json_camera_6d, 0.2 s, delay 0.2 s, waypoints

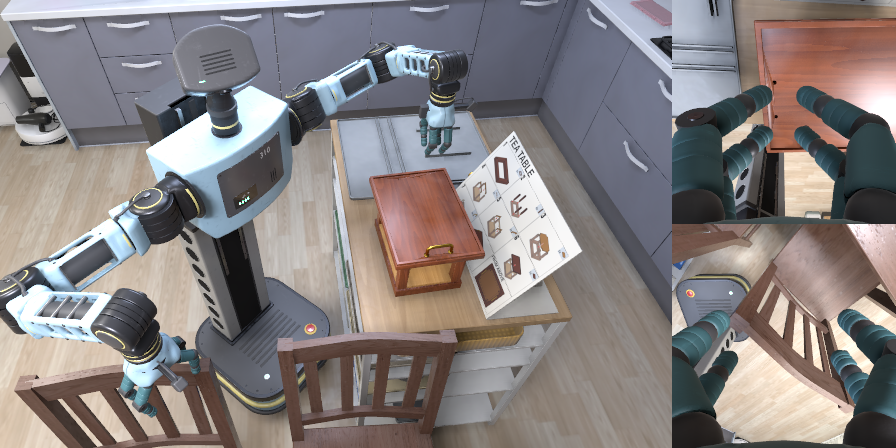R -298 280 839, 0 66 75, -62 59 -51, 79, tips 19 -48 131, 19 48 131, -19 48 131, -19 -48 131. L 249 -202 1218, 0 67 75, 14 74 -66, 17, tips 18 17 131, 19 -16 131, -19 -17 131, -19 17 131. Base. Camera 1076, 0 -66 -75
{"right": {"position": [-0.298, 0.280, 0.839], "rotation": [0.784, 0.465, -0.411, -0.621, 0.592, -0.514], "gripper": 0.079, "thumb": [0.019, -0.048, 0.131], "index": [0.019, 0.048, 0.131], "middle": [-0.019, 0.048, 0.131], "ring": [-0.019, -0.048, 0.131]}, "left": {"position": [0.249, -0.202, 1.218], "rotation": [0.990, -0.106, 0.090, 0.139, 0.737, -0.661], "gripper": 0.017, "thumb": [0.018, 0.017, 0.131], "index": [0.019, -0.016, 0.131], "middle": [-0.019, -0.017, 0.131], "ring": [-0.019, 0.017, 0.131]}, "base": [0.000, 0.000, 0.000]}

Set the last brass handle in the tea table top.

{"right": {"position": [-0.299, 0.281, 0.838], "rotation": [0.780, 0.464, -0.419, -0.625, 0.596, -0.504], "gripper": 0.080, "thumb": [0.019, -0.048, 0.131], "index": [0.019, 0.048, 0.131], "middle": [-0.019, 0.048, 0.131], "ring": [-0.019, -0.048, 0.131]}, "left": {"position": [0.300, -0.232, 1.350], "rotation": [0.990, -0.106, 0.091, 0.140, 0.747, -0.650], "gripper": 0.017, "thumb": [0.018, 0.016, 0.131], "index": [0.019, -0.016, 0.131], "middle": [-0.019, -0.017, 0.131], "ring": [-0.019, 0.017, 0.131]}, "base": [0.000, 0.000, 0.000]}
